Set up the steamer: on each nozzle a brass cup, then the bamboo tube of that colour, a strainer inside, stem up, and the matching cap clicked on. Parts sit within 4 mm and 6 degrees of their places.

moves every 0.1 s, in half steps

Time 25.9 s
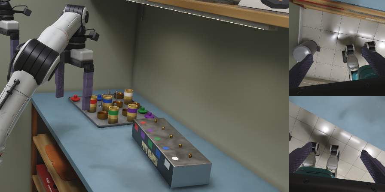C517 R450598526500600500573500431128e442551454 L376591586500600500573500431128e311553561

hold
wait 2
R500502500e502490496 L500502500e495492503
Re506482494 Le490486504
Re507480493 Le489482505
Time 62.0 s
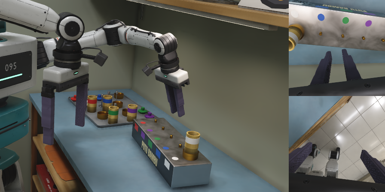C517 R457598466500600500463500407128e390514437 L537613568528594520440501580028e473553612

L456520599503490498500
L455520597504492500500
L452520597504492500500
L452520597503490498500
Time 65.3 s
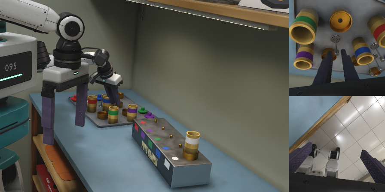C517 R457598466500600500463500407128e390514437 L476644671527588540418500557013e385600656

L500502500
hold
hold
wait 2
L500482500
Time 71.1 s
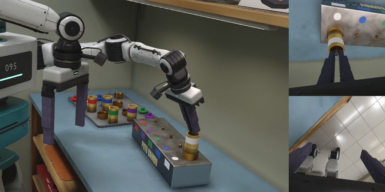C517 R457598466500600500463500407128e390514437 L550615534538588529440500580011e480561575

hold
L500502500
hold
hold
L500500500500500500512
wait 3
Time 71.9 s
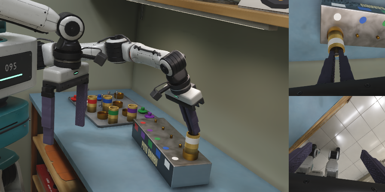C517 R457598466500600500463500407128e390514437 L550616534538588528440500580011e480562575

hold
hold
L498496501
L499482506
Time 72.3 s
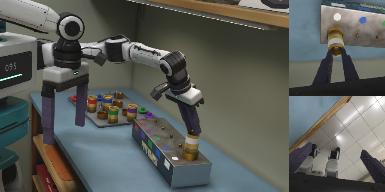C517 R457598466500600500463500407128e390514437 L549616534538588529441500580023e480562576

L500468514498496501500
L500464538497492502500
L499470565496488505510
L498486589494482506500e499488562
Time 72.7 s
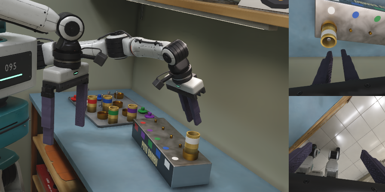C517 R457598466500600500463500407128e390514437 L549609542535589529436500577023e480559581

L497502604494480509500e497494573
L493512609494478509500
L489518609493478507500
L486518608493478507500
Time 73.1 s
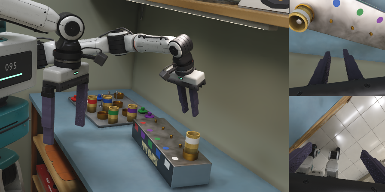C517 R457598466500600500463500407128e390514437 L548611565526592529425500566033e479559599

L483516608491478508500
L479516606491476508500
L477516605490476506500
L471514604490476506500e466510574
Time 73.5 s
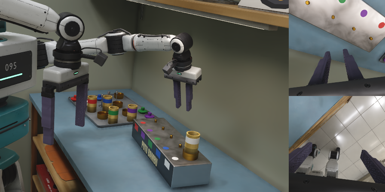C517 R457598466500600500463500407128e390514437 L544614588516595526415501552033e474563615

L467514604490476506500e462508571
L463514599490476506500e461508565
L461516598489474505500
L457516596489474505500
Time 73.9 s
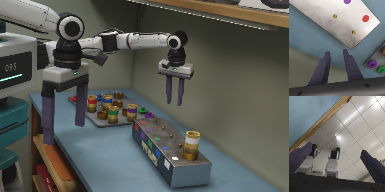C517 R457598466500600500463500407128e390514437 L537618611508598520406501535033e466565631

L452516597489474505500
L448516593489476505500
L444514590488476503500
L442514587488474500500
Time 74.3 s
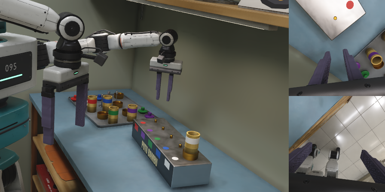C517 R457598466500600500463500407128e390514437 L526621631502599511401500517033e454570644

L438516585488474500500
L434516582488474503500
L430514580488474503500
L425514576488474500500
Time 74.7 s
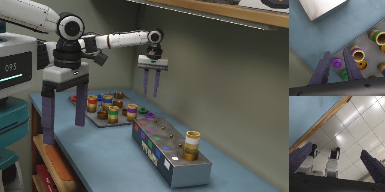C517 R457598466500600500463500407128e390514437 L512624650500600502400500497033e439574654

L423514573489476498500
L421516569489476498500
L419516566487476499500e422528519
L415514561487476499500e426532514
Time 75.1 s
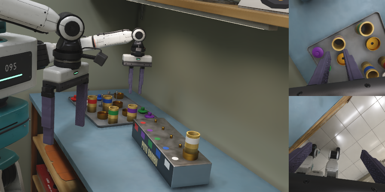C517 R457598466500600500463500407128e390514437 L495627665502600493402501478033e421580660

L414516559489476498500e421524510
L411516557489476498500e414504507
L408514554489478498500e412484504
L407512552491478496500e411482498
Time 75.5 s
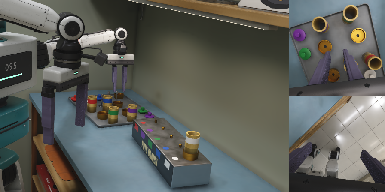C517 R457598466500600500463500407128e390514437 L475631678507599485408500461033e403581662

L407512547491478496500
L405512544491478496500
L406514543491478494500
L409514539491480494500
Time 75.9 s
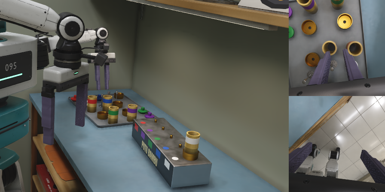C517 R457598466500600500463500407128e390514437 L455633688514597480416500446033e385582660

L416514532492482495500
L435514525496486498500
L456514516497492499500
L478510507497496499500
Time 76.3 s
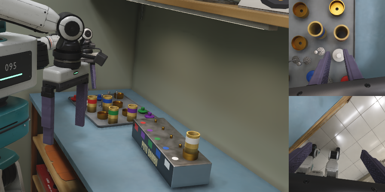C517 R457598466500600500463500407128e390514437 L440636694519596477422500438033e376584657

L494504502
L500500500
L500498500501500502500
hold
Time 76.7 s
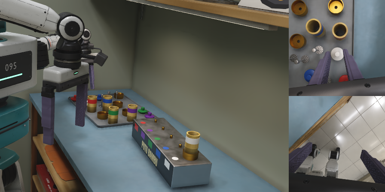C517 R457598466500600500463500407128e390514437 L439637694519595477422500437033e375585656

L500504500
L501522502
L503542501
L500560500
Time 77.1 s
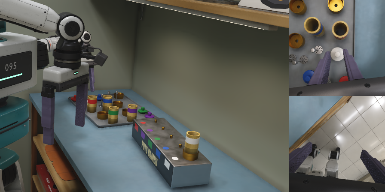C517 R457598466500600500463500407128e390514437 L440641694519596477422500437033e376586656

L500570500
L500560500
L500540500500500500467
L500520500
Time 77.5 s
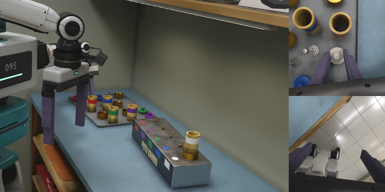C517 R457598466500600500463500407128e390514437 L440654694518595477422500437033e376591655

hold
hold
L500500500
hold
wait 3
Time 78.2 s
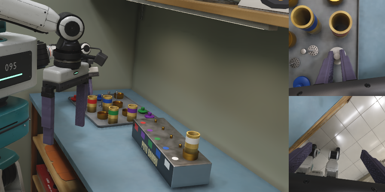C517 R457598466500600500463500407128e390514437 L440654694519595477422500437016e376591655

L500484500
L500462500
L504434495
L506416491e500474504
